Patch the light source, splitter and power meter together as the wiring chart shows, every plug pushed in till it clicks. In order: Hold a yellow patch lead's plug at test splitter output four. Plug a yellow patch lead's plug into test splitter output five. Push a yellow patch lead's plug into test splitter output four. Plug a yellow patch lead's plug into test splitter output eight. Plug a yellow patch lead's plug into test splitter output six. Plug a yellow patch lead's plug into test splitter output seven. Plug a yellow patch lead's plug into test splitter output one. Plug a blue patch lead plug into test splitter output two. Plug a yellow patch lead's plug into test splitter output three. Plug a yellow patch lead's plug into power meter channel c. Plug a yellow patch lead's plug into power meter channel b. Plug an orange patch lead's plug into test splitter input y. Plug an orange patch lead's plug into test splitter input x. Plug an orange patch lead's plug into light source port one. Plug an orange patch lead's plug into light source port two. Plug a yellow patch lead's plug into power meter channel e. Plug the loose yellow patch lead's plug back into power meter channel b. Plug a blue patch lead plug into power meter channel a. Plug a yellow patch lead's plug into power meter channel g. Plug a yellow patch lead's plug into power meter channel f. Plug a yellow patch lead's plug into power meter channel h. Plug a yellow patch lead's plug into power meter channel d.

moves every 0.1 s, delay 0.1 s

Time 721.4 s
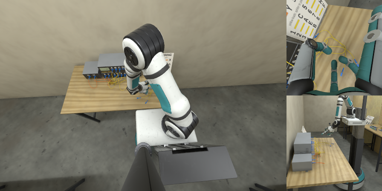C565 R505697365546576546460564434027t500477633i613463629m512516633r488517633l391465632e496551316

R524516507495529509500t500501500i500500499m500500499r501500500l497499497
R523516509496529510500t500501500i500500499m500499500r501499500
R520516513498528511500t500501501m501501501r499501501l496499496
R518517517499528511500i501500500
R515516521500528512500i500500501
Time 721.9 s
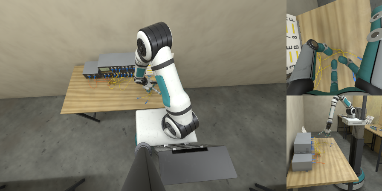C565 R517707369547587513421548463023t500480632i612464629m511516632r489516633l391465632e505557330

R512515524501527514500i500500501l498499498
R510514526502527514500
R509514527503527514500
R510515527504526514500l496499496
R510516528505526514500
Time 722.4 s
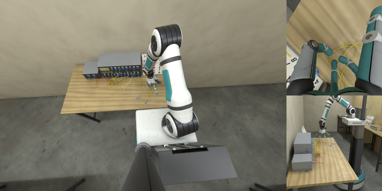C565 R523716382526596495404526511024t500480633i612464630m512516633r488516633l391465632e519564341

R510517530506527514500
R510517530506525513500
R510516528505517509500i502499498
R508513523504508504500
R504507512
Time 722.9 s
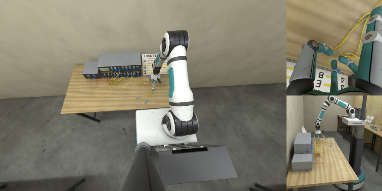C565 R527726398501600498416502554024t500480633i612464630m512516633r488516633l390465632e531574349

R502502503
R501499499501500501500
hold
hold
R499514498500495500500
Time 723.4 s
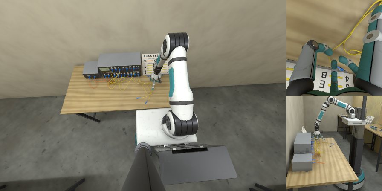C565 R528728402500600500417500556024t500480633i613463629m512516633r488516633l390465632e532577351

R498527497500491500500
R498525497500493500500
R500514498
R501505499
R501501499
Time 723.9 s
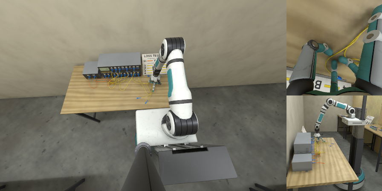C565 R527738401500600500412500548024t500480633i613463629m512516633r488516633l390465632e531584354

Rt500499500
hold
Rt500501500m499499500r501499500
Rt500504500m497496500r503496500
Rl497499497
Rt500504501r503496501
Rt500504501m497497501r502497501
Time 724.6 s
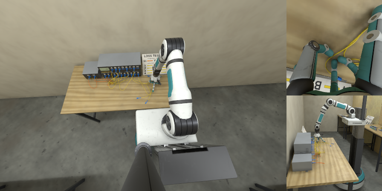C565 R527738401500600500412500548017t500484632i613463629m510513632r490513632l390465632e531585354

Rt500504501m497497501r503496501
Rt500505500m497496500r503496500
Rt500505500m497496500r503496500
Rt500505500m497496500r503496500
Rt500505500m497496500r504496501
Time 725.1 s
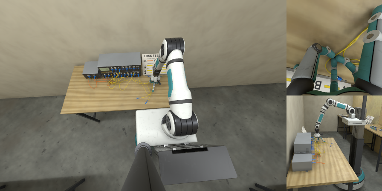C565 R527738401500600500412500548004t500491632i613463629m507508633r494508633l390465632e531585354

Rt500505500m496496501r505496502
Rt500504499m495495501r505495500
Rt500500498m494494499r502500498
Rt500504496i499500501m496497496r504497497
Rt500507495i496501503m496497495r505495496l501500500
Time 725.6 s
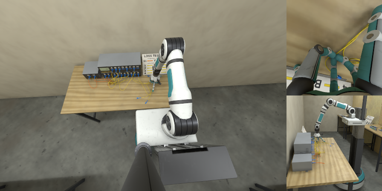C565 R527737402500600500412499548000t500492635i613463629m505505635r494505635l390465632e531584354

Rt500508495i493503507r506495496l504501503
Ri494502505l506502505
Ri494502505l505501503
Ri494502505m495496495l504501503
Ri494502505l504501503
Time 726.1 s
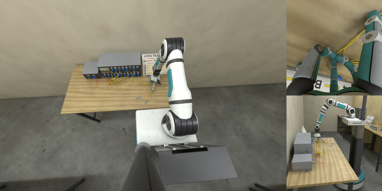C565 R527737402500600501412500548000t500493634i607465635m506505634r495505634l395466636e531584354

Rl504501503
R501502497i494502505
R501499497
R502495496
R509491486
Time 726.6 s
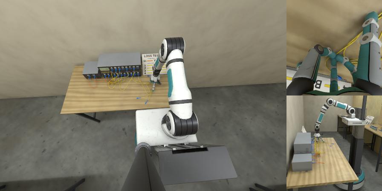C565 R527737401500600500412500548000t500493634i604466637m506506635r495505635l397467638e531584354

R516490475
R519492471i498500501
R519496471
R520499471i498500501
R520500471i497501502
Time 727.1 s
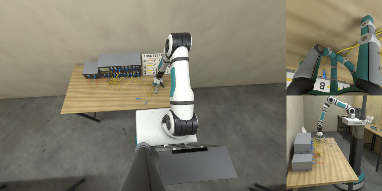C565 R534733390500600500412500548000t500493634i599468641m506506635r495505635l401468641e536576351

R519500470
R519499470
R519499471
R518500473
R511508483
